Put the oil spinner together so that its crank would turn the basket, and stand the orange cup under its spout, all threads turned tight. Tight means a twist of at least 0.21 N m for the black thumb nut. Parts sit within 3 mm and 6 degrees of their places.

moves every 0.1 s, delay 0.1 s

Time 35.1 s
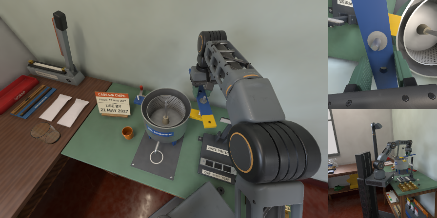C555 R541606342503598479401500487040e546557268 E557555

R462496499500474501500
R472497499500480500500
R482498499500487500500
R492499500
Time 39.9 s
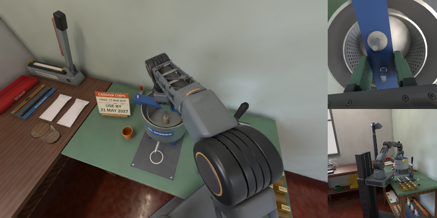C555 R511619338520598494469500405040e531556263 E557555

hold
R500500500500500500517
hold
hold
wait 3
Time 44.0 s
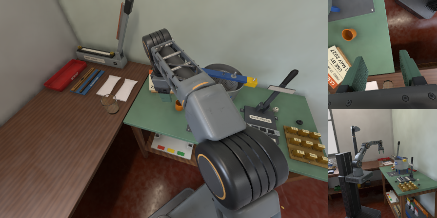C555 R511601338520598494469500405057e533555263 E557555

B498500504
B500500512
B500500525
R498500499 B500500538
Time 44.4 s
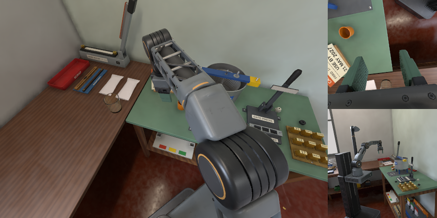C555 R511601338520598494469500405057e532555262 E557555

B500500548
B500500556
R499499499 B500500564
B500500571
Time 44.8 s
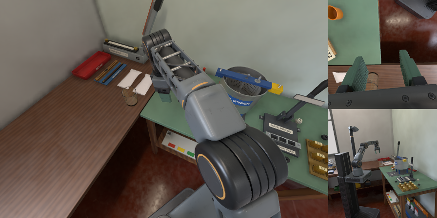C555 R511601338520598494469500405057e533555262 E557555

B500500576
B500500579
R500500500 B500500580
B500500580
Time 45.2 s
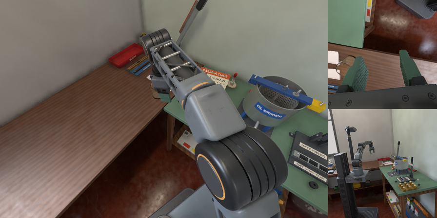C555 R510601337520598494469500405057e533555262 E557555

B500500578
B500500574
B500500568
B500500560
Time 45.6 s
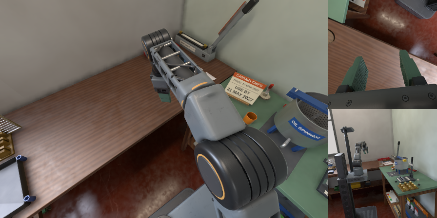C555 R510601337520598494469500405057e533555262 E557555

B500500551
R501500500 B500500541
B500500531
R502500500 B500500520
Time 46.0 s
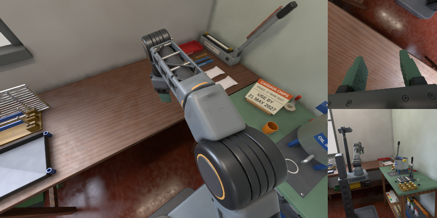C555 R510601338520598494469500405057e532555262 E557555

B501500508
B509500501
B522500498
B537500499
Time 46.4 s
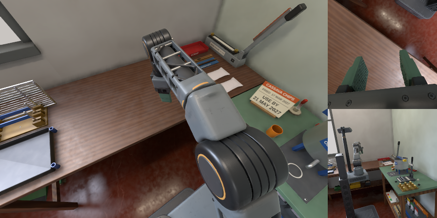C555 R511601338520598494469500405057e531555262 E557555

B549500499
B556500500
B557500500
B553500500
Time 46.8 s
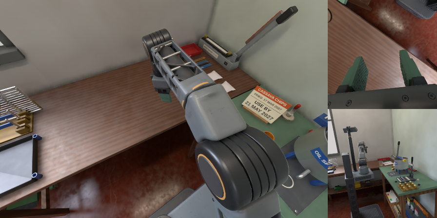C555 R511601337520598494469500405057e529555260 E557555

B544500500
B531500500
B515500500
hold
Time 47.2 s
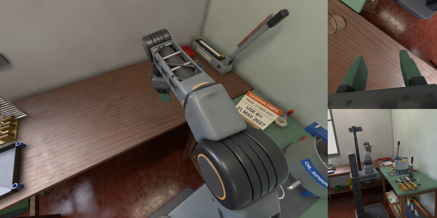C555 R510601337520598493469500405057e530555261 E557555

hold
hold
hold
R501500500
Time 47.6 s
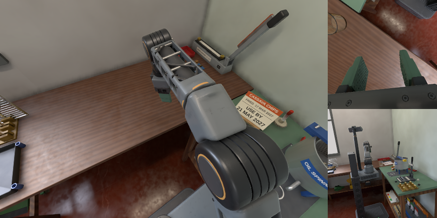C555 R511601337520598494469500405057e531555262 E557555

hold
hold
E496500
E480497
E454492
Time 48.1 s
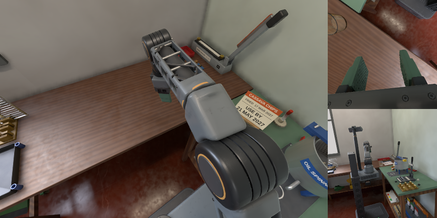C555 R510601338520598494470500405057e531555262 E556555

E422486
E391480
E366476
E348473
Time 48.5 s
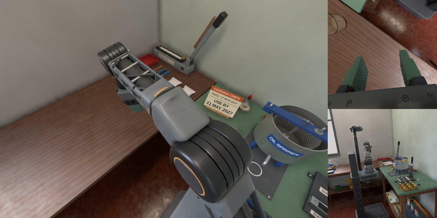C552 R474602333521598501503500400057e519556268 E537551

E340472
E342472
E353474
E372477
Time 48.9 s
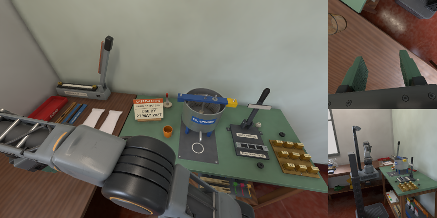C545 R417605291516598513564500423057e492559268 E499545

E400482
E433488
hold
hold
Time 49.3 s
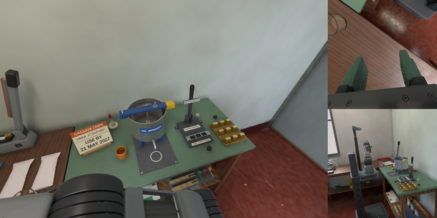C540 R399606249509598519590500456057e476560259 E475540

hold
hold
hold
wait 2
R505502505500502499495
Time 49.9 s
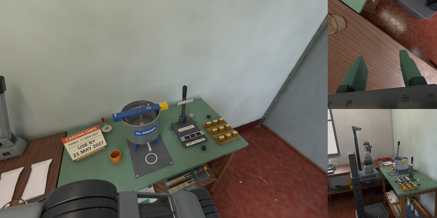C540 R398607246509598519591500459057e475560258 E473540

R512505510499504497500
R521508519498508495500
R529511526497511493500
R535513532497513492500
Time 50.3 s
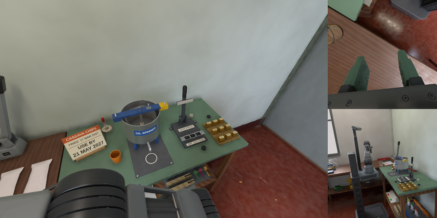C540 R404609251515598516587495451052e478557261 E473540

R538514534497514491500
R539515535497515492500
R539515534497516492500
R539515534497516493500
